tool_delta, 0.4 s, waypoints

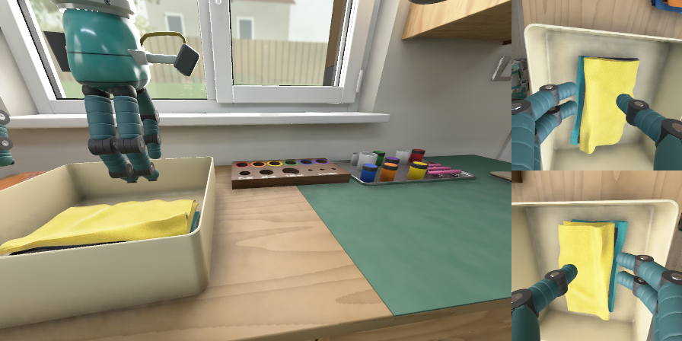R -148 72 221, -4 98 17, 21 18 -96, 42, tips 0 -30 146, 12 29 147, -12 29 147. L -329 70 183, -3 98 17, -20 -18 96, 42, tips 0 30 145, 12 -29 147, -12 -29 147. Base. Head -12 22. Camera 233, 0 37 93, 100 0 0

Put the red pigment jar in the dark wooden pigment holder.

R500501500500500500499t500500500i500500500m500501500 L500500500500500500499t500500500i500499500m500500500 B504488500 E500501
